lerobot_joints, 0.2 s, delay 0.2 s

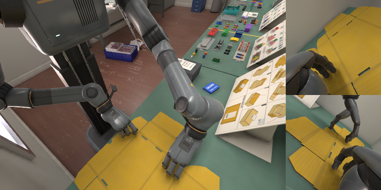R joints -16 29 -56 114 -40 -59 71, 367 -69 808, 16 0 -99, 99 0 16, 34, tips 17 12 111, 27 81 113, 6 44 75, -13 40 67. L joints 42 11 -39 62 65 -66 -56, 589 -33 827, 0 0 -100, -4 100 0, 73, tips 17 -2 123, 28 -91 125, 6 -91 125, -17 -91 121. Torso joints 739. Base. Camera 636 -209 1347, -49 47 -73, 74 67 -6
{"right_j1.pos": -15.7, "right_j2.pos": 28.9, "right_j3.pos": -55.8, "right_j4.pos": 113.8, "right_j5.pos": -40.3, "right_j6.pos": -59.1, "right_j7.pos": 71.0, "right_grip.pos": 36, "right_thumb_x.pos": 17.0, "right_thumb_y.pos": 11.8, "right_thumb_z.pos": 111.1, "right_index_x.pos": 27.0, "right_index_y.pos": 81.0, "right_index_z.pos": 113.0, "right_middle_x.pos": 5.6, "right_middle_y.pos": 44.0, "right_middle_z.pos": 75.1, "right_ring_x.pos": -13.1, "right_ring_y.pos": 40.2, "right_ring_z.pos": 67.0, "left_j1.pos": 42.2, "left_j2.pos": 10.5, "left_j3.pos": -38.7, "left_j4.pos": 61.7, "left_j5.pos": 64.8, "left_j6.pos": -65.6, "left_j7.pos": -56.1, "left_grip.pos": 76, "left_thumb_x.pos": 17.1, "left_thumb_y.pos": -2.0, "left_thumb_z.pos": 123.4, "left_index_x.pos": 27.6, "left_index_y.pos": -91.4, "left_index_z.pos": 124.5, "left_middle_x.pos": 5.6, "left_middle_y.pos": -91.5, "left_middle_z.pos": 124.6, "left_ring_x.pos": -16.6, "left_ring_y.pos": -91.4, "left_ring_z.pos": 121.0, "t1.pos": 739.1, "forward.pos": 0.0, "left.pos": 0.0, "turn_left.pos": 0.0}

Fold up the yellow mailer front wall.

{"right_j1.pos": -15.4, "right_j2.pos": 29.0, "right_j3.pos": -55.7, "right_j4.pos": 113.4, "right_j5.pos": -40.0, "right_j6.pos": -58.9, "right_j7.pos": 71.2, "right_grip.pos": 37, "right_thumb_x.pos": 17.8, "right_thumb_y.pos": 10.1, "right_thumb_z.pos": 111.9, "right_index_x.pos": 26.9, "right_index_y.pos": 81.5, "right_index_z.pos": 113.1, "right_middle_x.pos": 5.6, "right_middle_y.pos": 43.3, "right_middle_z.pos": 74.7, "right_ring_x.pos": -13.1, "right_ring_y.pos": 40.9, "right_ring_z.pos": 66.7, "left_j1.pos": 43.0, "left_j2.pos": 9.1, "left_j3.pos": -38.9, "left_j4.pos": 57.4, "left_j5.pos": 65.6, "left_j6.pos": -63.9, "left_j7.pos": -58.7, "left_grip.pos": 76, "left_thumb_x.pos": 17.2, "left_thumb_y.pos": -1.8, "left_thumb_z.pos": 123.4, "left_index_x.pos": 27.3, "left_index_y.pos": -91.5, "left_index_z.pos": 124.3, "left_middle_x.pos": 5.6, "left_middle_y.pos": -91.6, "left_middle_z.pos": 124.6, "left_ring_x.pos": -17.0, "left_ring_y.pos": -91.2, "left_ring_z.pos": 121.1, "t1.pos": 737.9, "forward.pos": 0.0, "left.pos": 0.0, "turn_left.pos": 0.0}
